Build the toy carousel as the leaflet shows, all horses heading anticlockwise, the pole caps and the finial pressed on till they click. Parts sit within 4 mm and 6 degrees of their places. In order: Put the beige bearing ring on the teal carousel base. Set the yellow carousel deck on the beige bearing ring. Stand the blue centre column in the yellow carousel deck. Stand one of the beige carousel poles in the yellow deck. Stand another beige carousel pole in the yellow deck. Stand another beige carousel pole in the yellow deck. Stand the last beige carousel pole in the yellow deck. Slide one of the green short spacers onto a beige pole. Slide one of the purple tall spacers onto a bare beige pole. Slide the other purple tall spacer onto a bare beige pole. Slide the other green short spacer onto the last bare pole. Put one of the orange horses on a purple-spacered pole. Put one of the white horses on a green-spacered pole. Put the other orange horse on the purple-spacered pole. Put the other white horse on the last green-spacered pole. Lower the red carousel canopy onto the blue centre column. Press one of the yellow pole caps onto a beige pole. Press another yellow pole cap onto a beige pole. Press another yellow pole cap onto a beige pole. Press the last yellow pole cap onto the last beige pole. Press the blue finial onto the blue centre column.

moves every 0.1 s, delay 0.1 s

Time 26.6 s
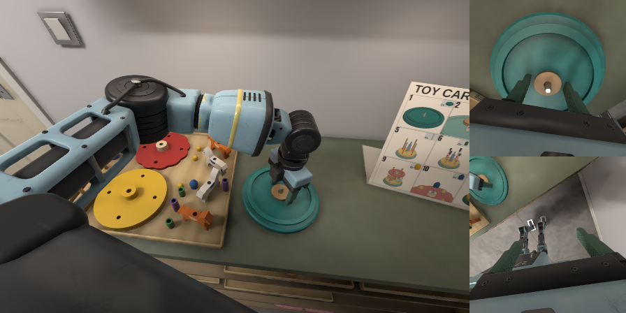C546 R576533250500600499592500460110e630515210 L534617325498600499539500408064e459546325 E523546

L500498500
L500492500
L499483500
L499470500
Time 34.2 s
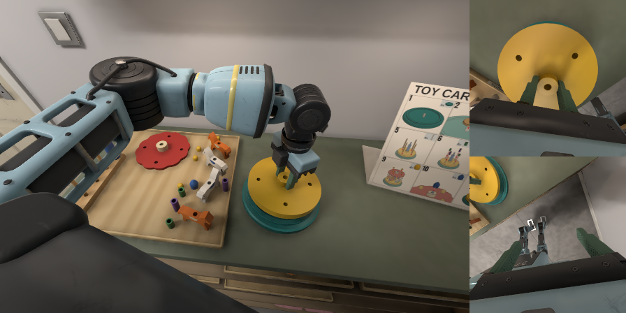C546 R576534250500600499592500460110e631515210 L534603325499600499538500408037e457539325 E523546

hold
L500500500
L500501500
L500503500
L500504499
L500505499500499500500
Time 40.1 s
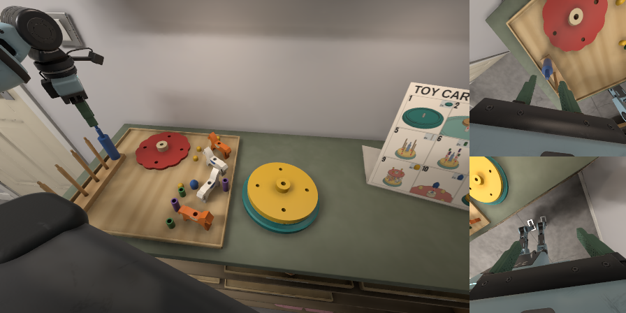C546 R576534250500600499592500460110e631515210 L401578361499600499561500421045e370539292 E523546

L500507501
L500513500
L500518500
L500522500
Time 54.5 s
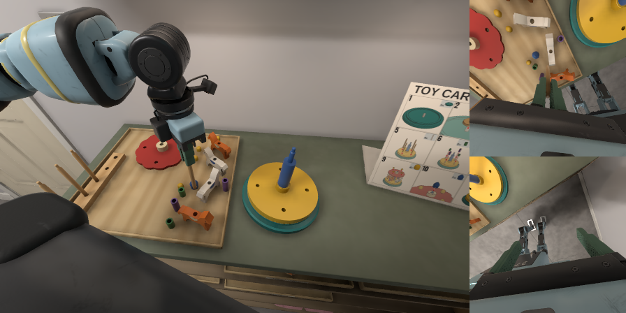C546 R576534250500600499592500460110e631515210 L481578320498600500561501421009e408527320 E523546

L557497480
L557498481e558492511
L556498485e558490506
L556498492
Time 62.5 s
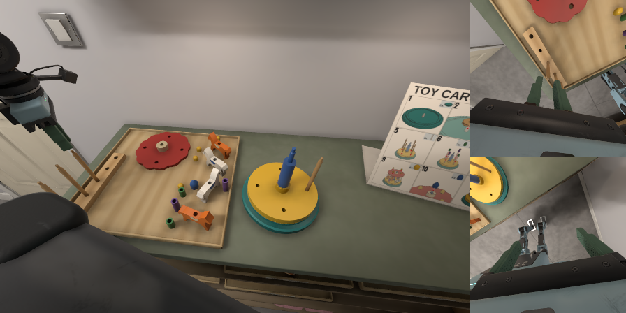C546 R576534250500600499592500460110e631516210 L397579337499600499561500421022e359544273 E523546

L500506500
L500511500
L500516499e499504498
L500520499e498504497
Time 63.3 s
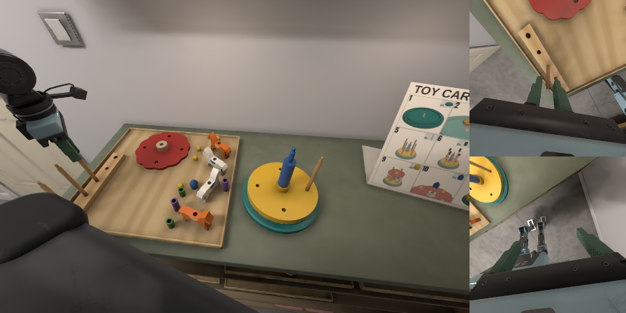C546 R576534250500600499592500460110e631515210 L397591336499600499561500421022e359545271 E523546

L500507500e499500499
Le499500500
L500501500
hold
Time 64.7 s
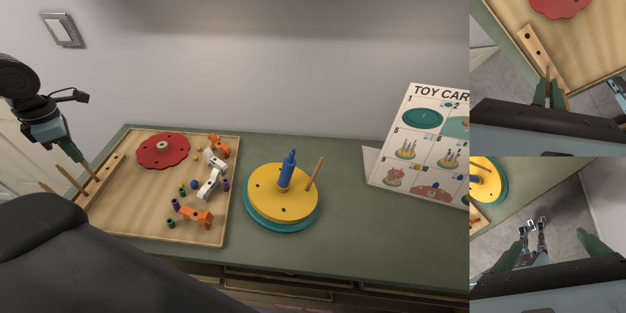C546 R576534250500600499592500460110e631516210 L398589336499600500561500421009e359545271 E523546

L529477494
L542482492
L551489491
L557495489
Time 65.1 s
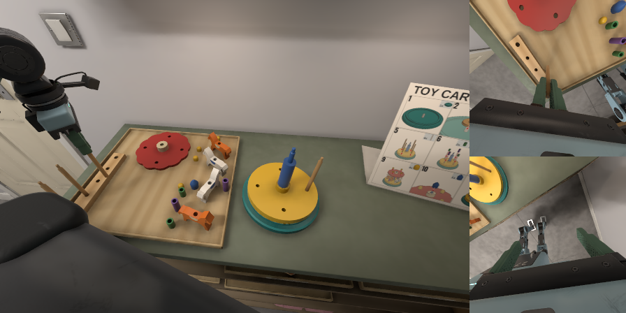C546 R576534250500600499592500460110e631516210 L415581333498600500561501421009e362542280 E523546

L560497488
L559498488e523489538
L560498489e527486540
L560497489e533485540
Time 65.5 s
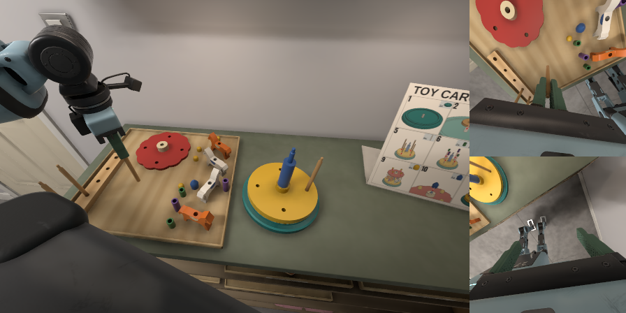C546 R576535250500600499592500460110e631516210 L441580328498600500561501421009e373538296 E523546

L559498489e538487539
L559497489e542487537
L560498488e548488536
L560498488e550487532
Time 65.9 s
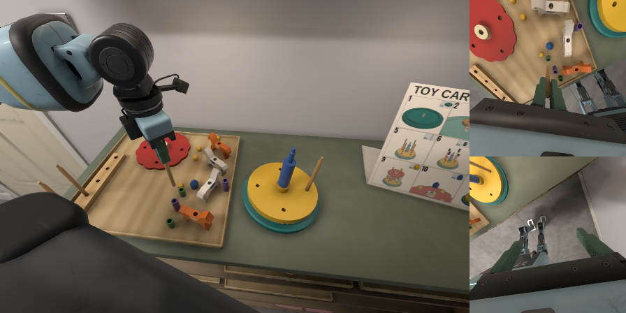C546 R576534250500600499592500460110e631516210 L467579323498600500561501421009e392532313 E523546

L559498489
L558497489
L558497489
L559497489e560492514
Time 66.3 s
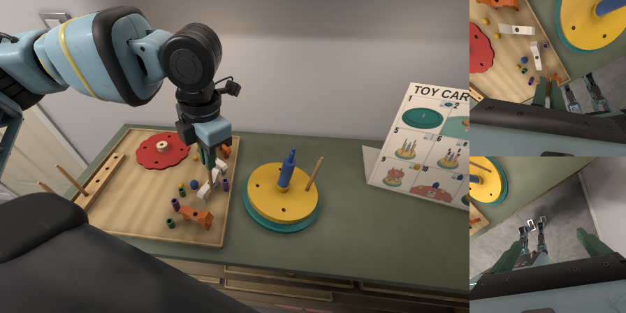C546 R576534250500600499592500460110e631515210 L493578318499600500561501421009e416528323 E523546

L560498488e560491509
L559498488e560492504
L557500489e558496500
L552502491500499499500e551499497
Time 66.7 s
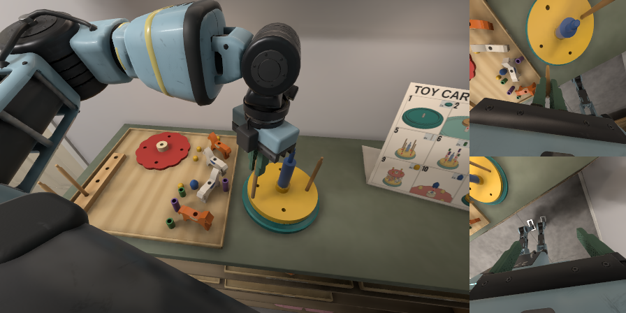C546 R576534250500600499592500460110e631515210 L518577312498600500561501421009e443524325 E523546

L542507493e540503496
L530511495e529504496
L516511498
L506510499
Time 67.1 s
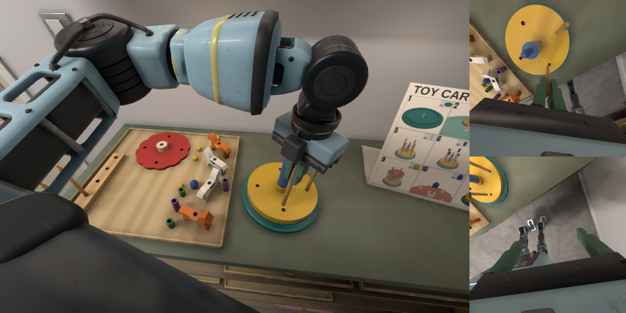C546 R576534250500600499592500460110e630516210 L532581309499600500561500421009e456526323 E523546

L501506500
hold
hold
hold
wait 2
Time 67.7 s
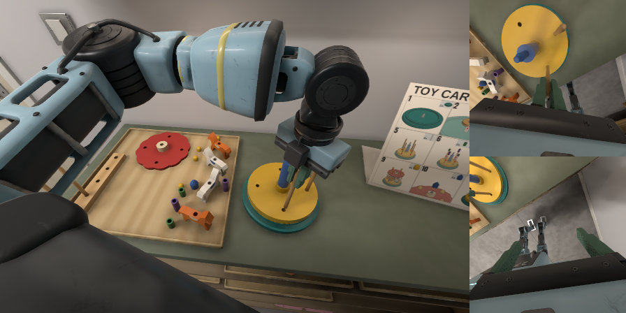C546 R576534250500600499592500460110e631516210 L533582309499600500561500421009e457527324 E523546

L499501499
L499503498
L498504498501501500500
L498504499
L499504499
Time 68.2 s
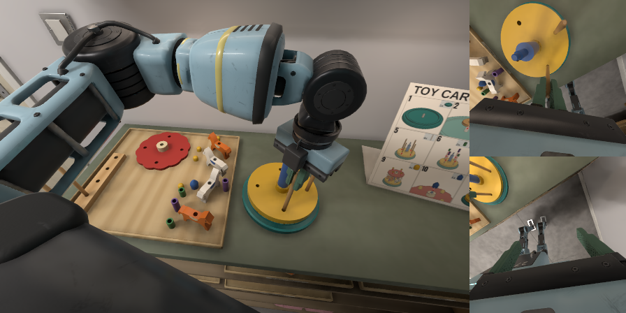C546 R576534250500600499592500460110e631516210 L532584309499600501561501421009e456527324 E523546

L500505500
L501506500
L500506500
L500506500
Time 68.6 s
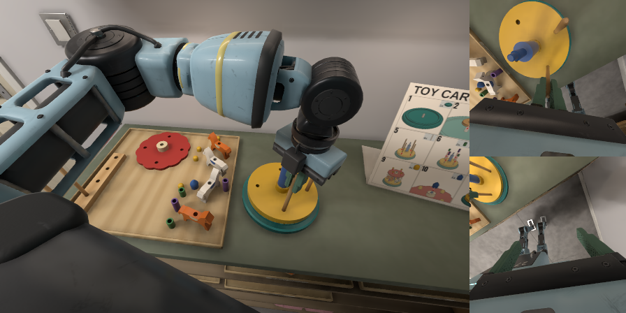C546 R576534250500600499592500460110e631516210 L532586309499600500561501421009e456529324 E523546

L500505500
L500505500
L500505500
L500504500
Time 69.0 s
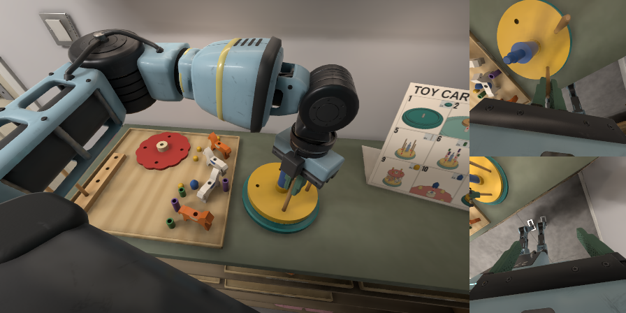C546 R576534250500600499592500460110e631516210 L532588309499600500561501421009e457530324 E523546

L500503500
hold
hold
L500501500500500500515
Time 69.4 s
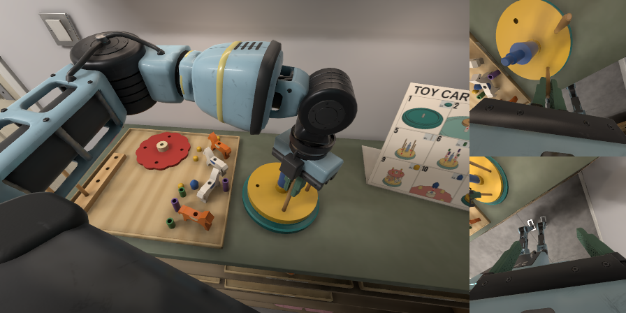C546 R576534250500600499592500460110e631516210 L532589309499600501561501421009e457530324 E523546

L500501500500500500513
hold
hold
L500496500
L500489500
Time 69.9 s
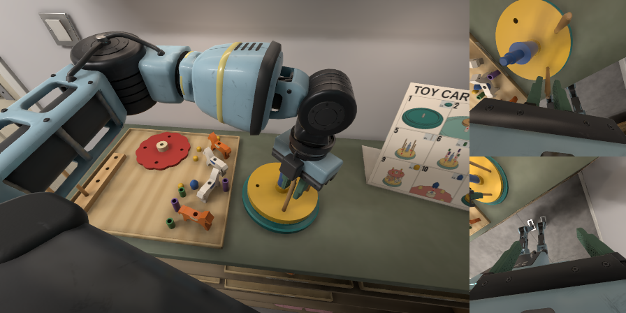C546 R576534250500600499592500460110e631516210 L532589308499600501561501421022e457530324 E523546

L499479501
L497468500
L491464501e489481498
L481467502e481480499
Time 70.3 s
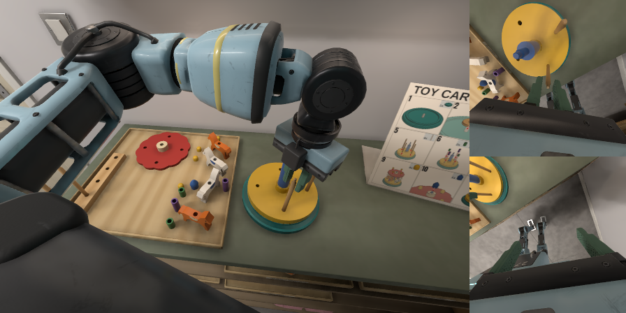C546 R576534250500600499592500460110e631515210 L531578309500600501561501421022e454524324 E523546

L467476503
L454490505
L446498507
L441503506
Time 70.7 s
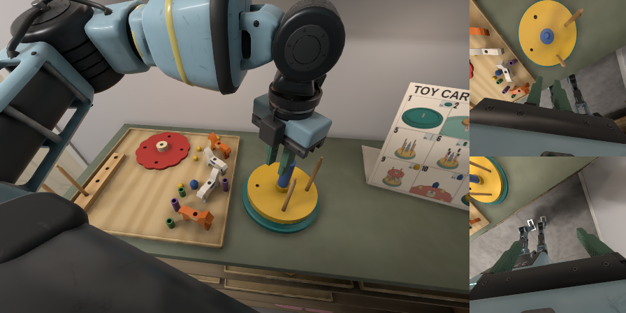C546 R576534250499600499592500460110e631516210 L515570311500600501561501421022e436522325 E523546

L440504506e439506494
L440505506e438506489
L441505506
L439506507499500501500
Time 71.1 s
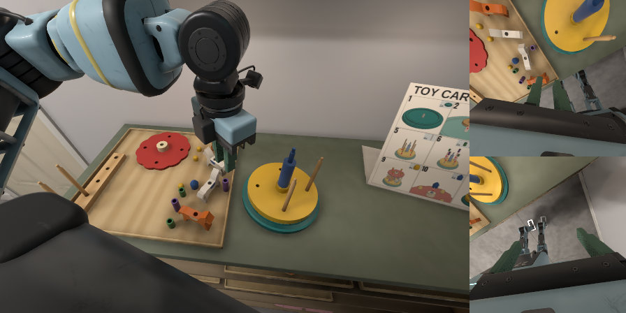C546 R576534250499600499592500460110e631516210 L489572314500600501561501421022e410526321 E523546

L439505507
L439505507
L440505506
L440505506
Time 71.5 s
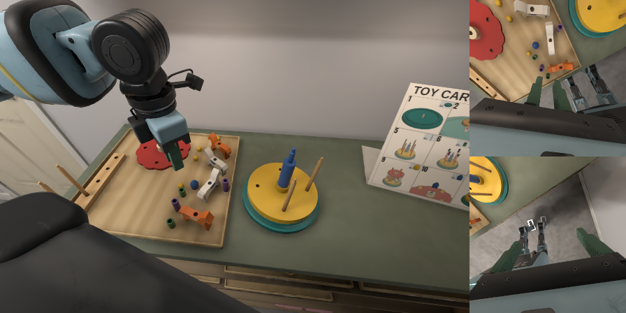C546 R576534250499600499592500460110e631516210 L463574317500600500561500421022e384533307 E523546

L440505507
L440505507
L441504506
L441504506
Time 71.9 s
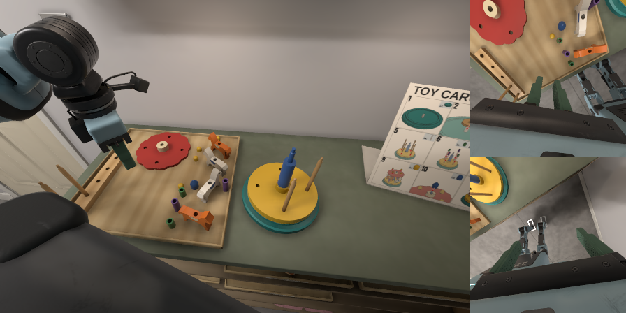C546 R576534250499600499592500460110e631516210 L437576320500600500561500421022e366540287 E523546

L441505507
L441505507e482514460
L444505506e487513466
L450504506e491510472
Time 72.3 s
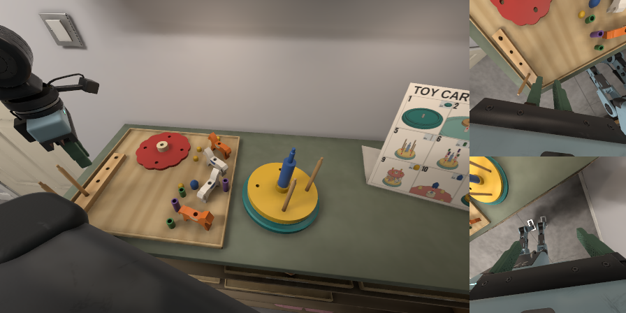C546 R576534250499600499592500460110e631515210 L411578322499600499561500421022e358545269 E523546

L461502505e495506480
L475503503
L487501503
L495500502
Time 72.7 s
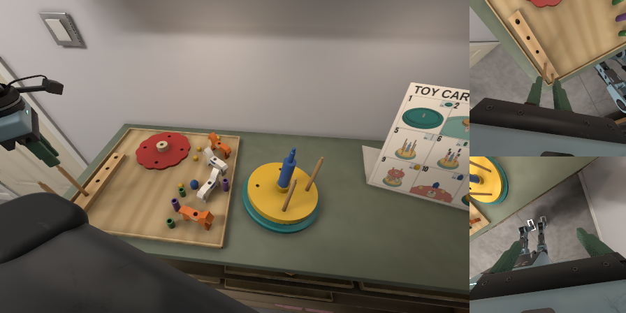C546 R576534250500600499592500460110e631515210 L396579324499600499561500421022e356547262 E523546

hold
hold
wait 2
L500503500
L500506500
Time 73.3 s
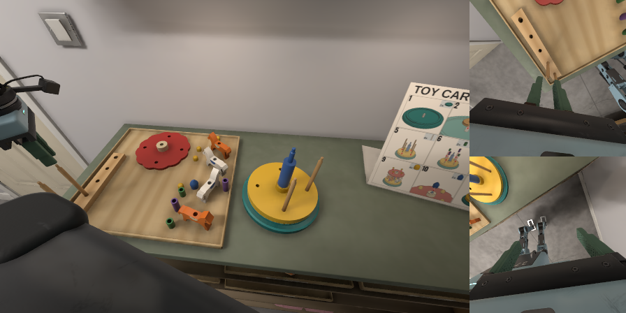C546 R576534250500600499592500460110e631515210 L395579324499600499561500421022e356547262 E523546

L500511499
L500515500
L500520500
L501522500
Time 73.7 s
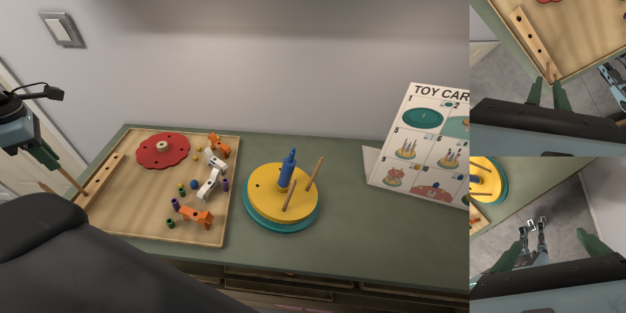C546 R576534250500600499592500460110e631515210 L395585324499600499561500421022e356547260 E523546

L500519500
L500516500
L500512500e499504499
L500508500
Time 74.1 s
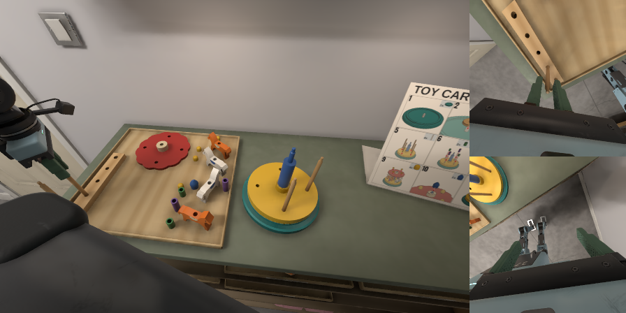C546 R576534250500600499592500460110e631515210 L396593324499600499561500421022e356548259 E523546

hold
hold
hold
L500500500500500500478
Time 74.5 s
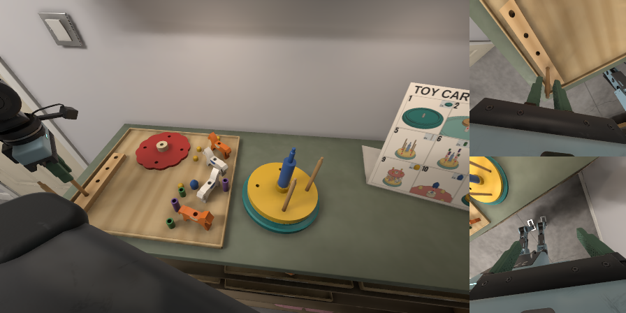C546 R576534250500600499592500460110e631516210 L396594324499600499561500421022e356548259 E523546

hold
hold
hold
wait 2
L500493500
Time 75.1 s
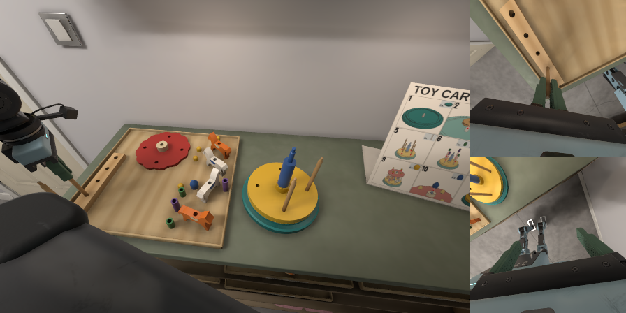C546 R576534250500600499592500460110e631516210 L396594324499600499561500421009e356548259 E523546

L502485500
L509478500
L518475501
L532477501
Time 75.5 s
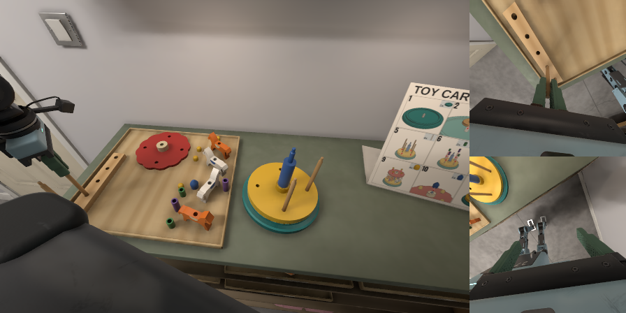C546 R576534250500600499592500460110e631516210 L398587324499600500561501421009e357547263 E523546

L545482502
L555489502
L561495502
L564497502
